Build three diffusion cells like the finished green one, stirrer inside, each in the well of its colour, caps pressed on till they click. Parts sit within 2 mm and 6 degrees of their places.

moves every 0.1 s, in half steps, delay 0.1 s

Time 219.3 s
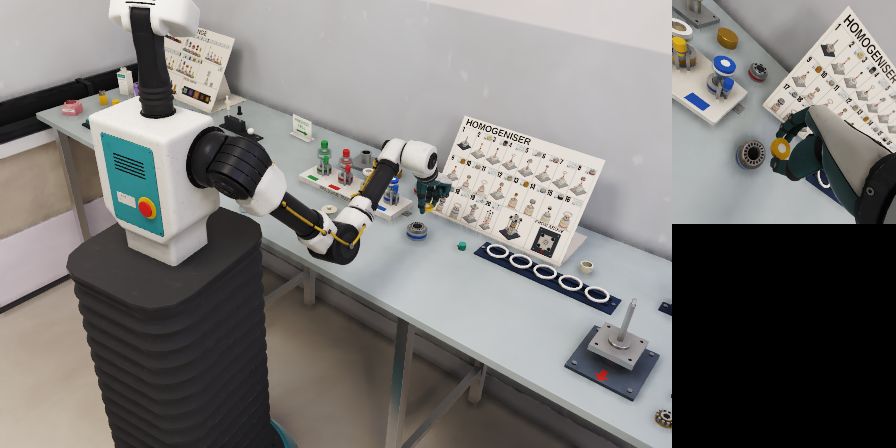C533 R572724625500600500556500583031t515522625i524567626m506568625r490541561l479539556e509706549

R409458623500486500500
R407456625500486500500
R407456625500488500500
R406456627500488500500
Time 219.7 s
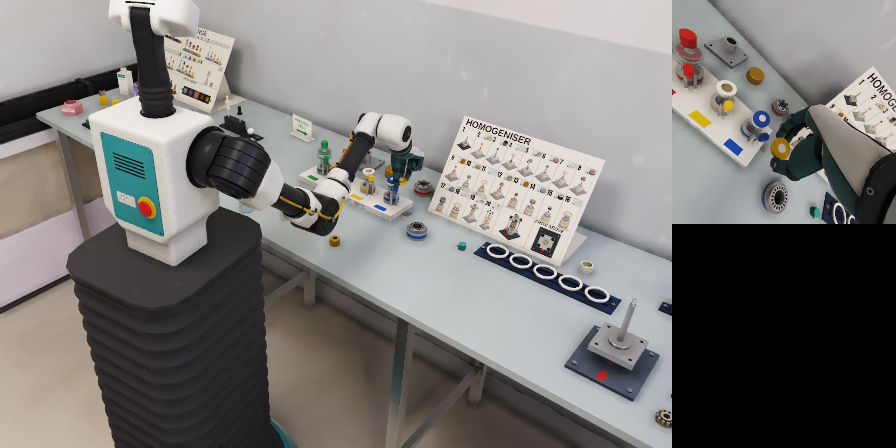C533 R555717649500600500548500588031t515522625i524567626m506568625r490541561l479539556e497700570

R411470620500490500500
R415490613502492500500
R435518586502494500500
R460538551
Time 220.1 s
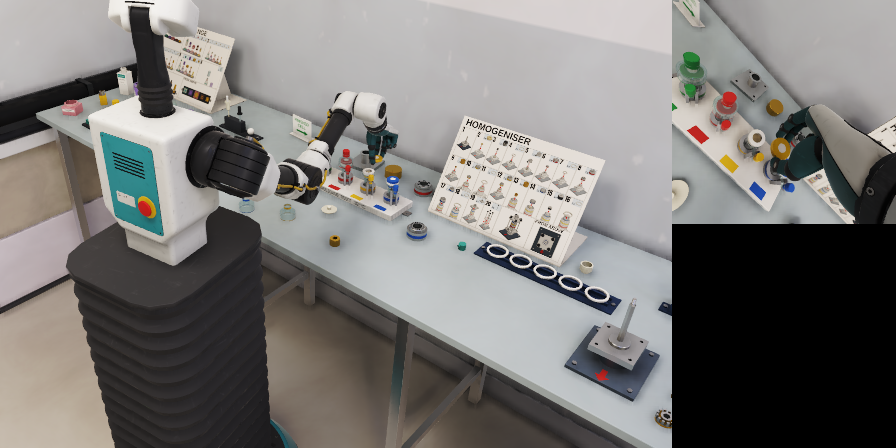C533 R539713671500600500543500590031t515522625i524567626m506568625r490541561l479539556e487688586

R483540519
hold
hold
R498498498
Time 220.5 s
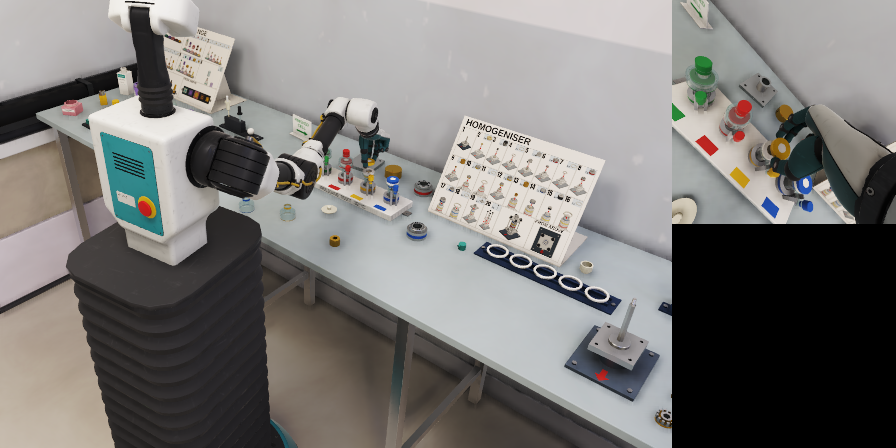C533 R536719676500600500542500591031t515522625i524567626m506568625r490541561l479539556e484685588

hold
hold
R498504502
R499514504
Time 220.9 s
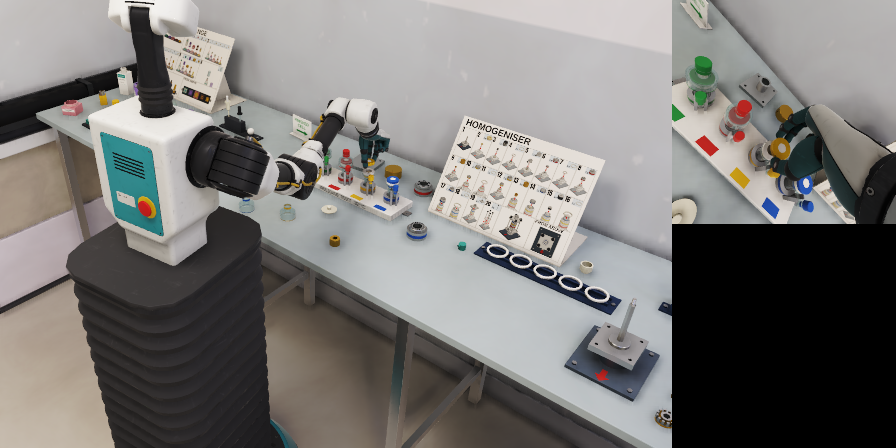C533 R536719676500600500542500591031t515522625i524567626m506568625r490541561l479539556e484686588

R499524504
R498528502
R498528500t499505499
R498522498
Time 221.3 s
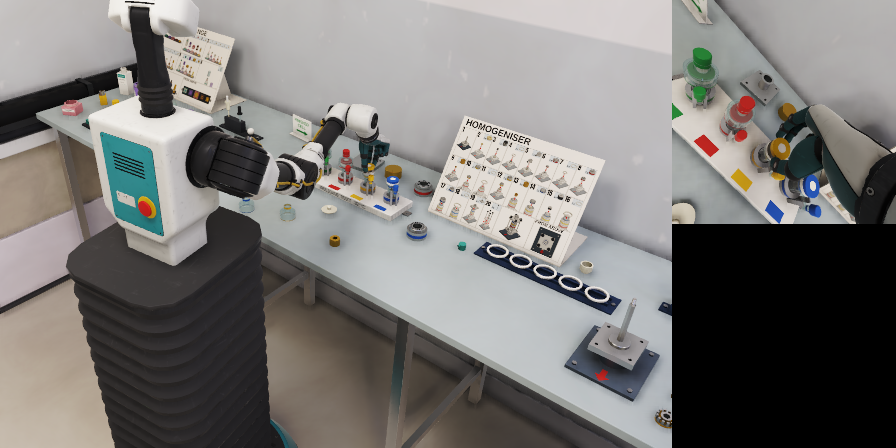C533 R536725677500600500542500591031t515522625i524567626m506568625r490541561l479539556e484685588

hold
R498502498
hold
Rt501505499
hold
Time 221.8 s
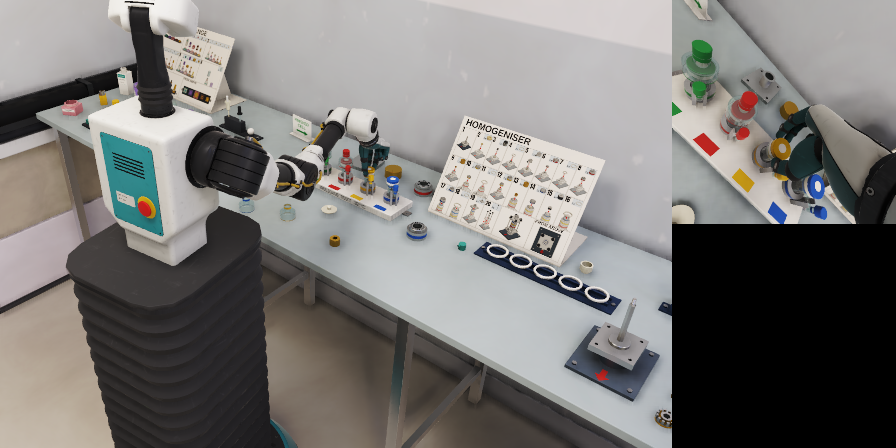C533 R536727677500600501542499591030t514522624i524566625m506568625r490541561l479539556e484686587

Rt501503500i500499500m500499500
R496498499t499500500i500500501m500500501
Rt500498500i500502500m500502500
R496496499t500496500i500504500m500504500
R497484496t500490500i500514499m500511499r500500501l500500501
R499464494t501491500i500514500m500512500r500500502l500500502
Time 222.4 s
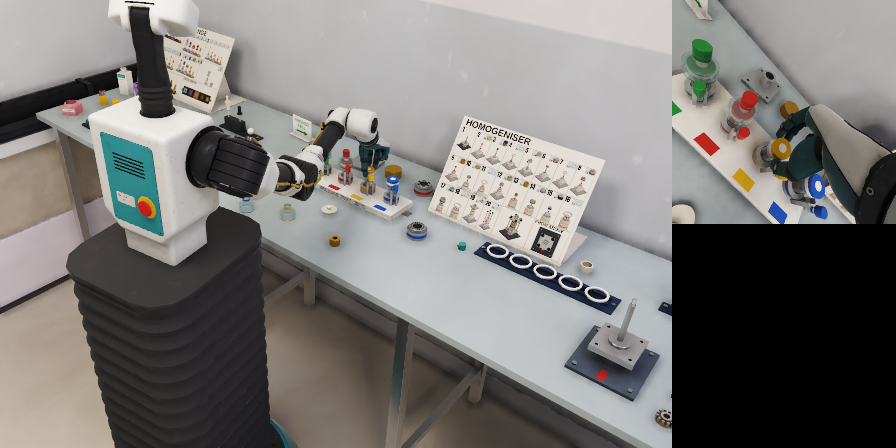C533 R536727677500600500542500591037t514519624i524570626m506571625r490541561l479539556e484686587

R504448473500508498500t501494500
R510448436500518500500i499503500r500500502l500500502
R516460400500528500500r500500502
R520472379498536500500
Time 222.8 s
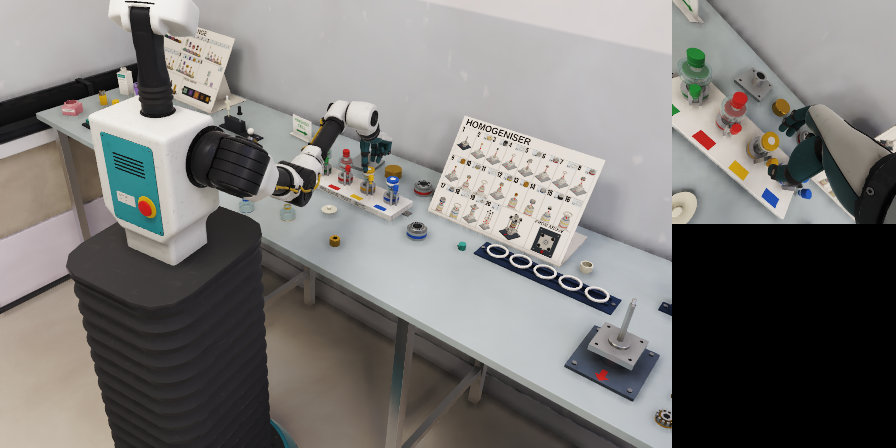C533 R537719669500600501548499588056t515511624i524582626m506582625r491541564l478539558e483689586

R522482375498542500500t500501500r500500502
R522486375498546500500
R522488375498546500500
R523486372498546500500
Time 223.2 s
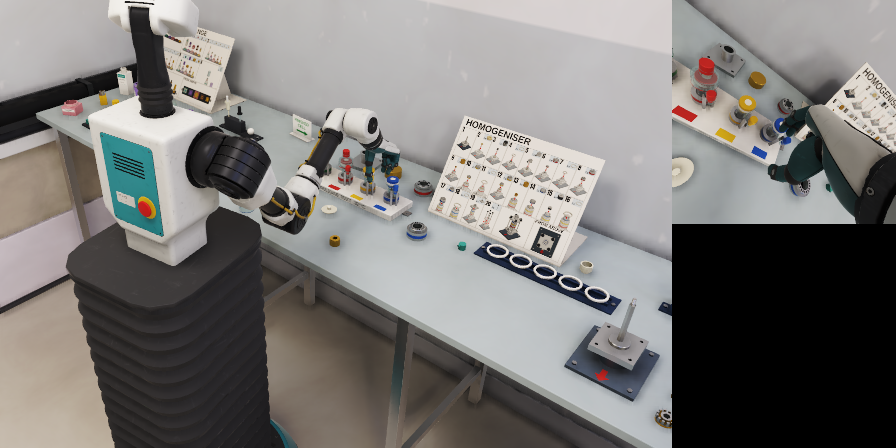C533 R542716646500600501570499571055t515512624i523582626m506582625r491541566l478539559e480702575

R524490374498544500500
R522494377498540500500
R518504392498534500500
R514516413498524500500
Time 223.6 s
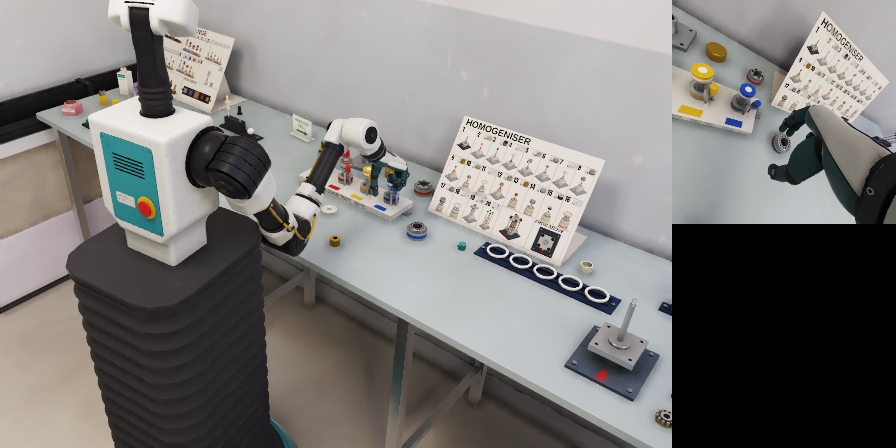C533 R546715623500600501587500550055t515512624i523582626m506582625r491541566l478539559e480711565

R509522446498514500500
Rl500500501
R499502494
hold
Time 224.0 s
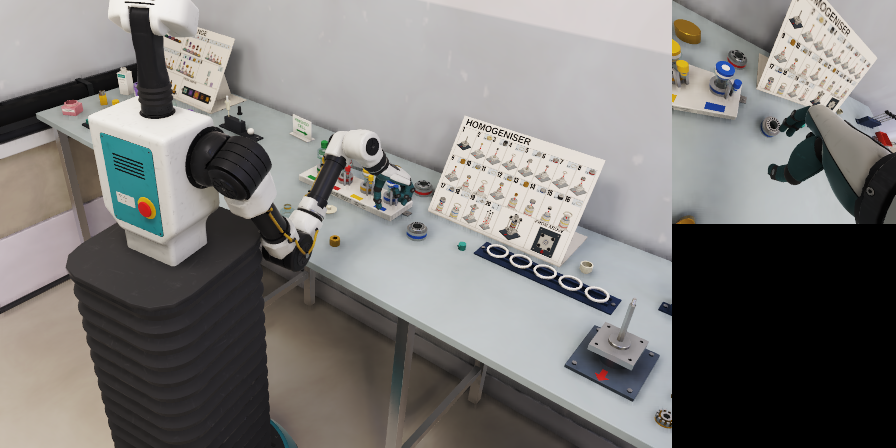C533 R548718614500600500591500542055t515512624i523582626m506582625r491541566l478539559e482716556

hold
B500503503
B501511513
B502523528
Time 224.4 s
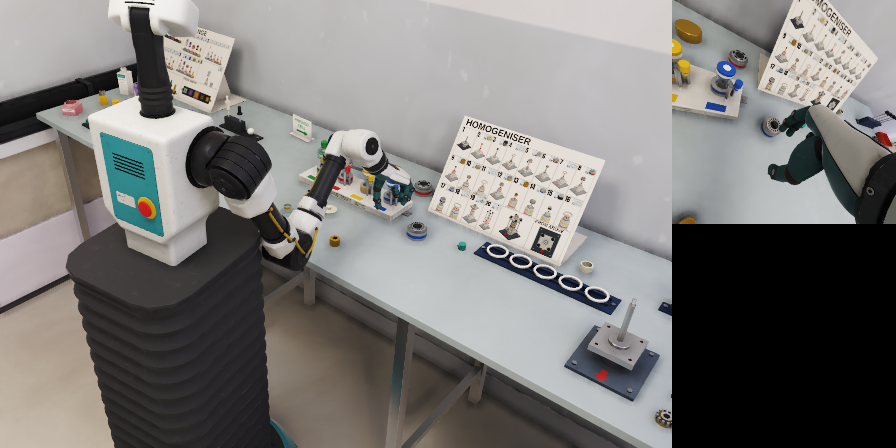C533 R547718615499600500590500543055t515512624i523582626m506582625r491541566l478539560e482716556

R491494505500500498500 B503535542
B503546555
R492496505 B503555565
B503561573
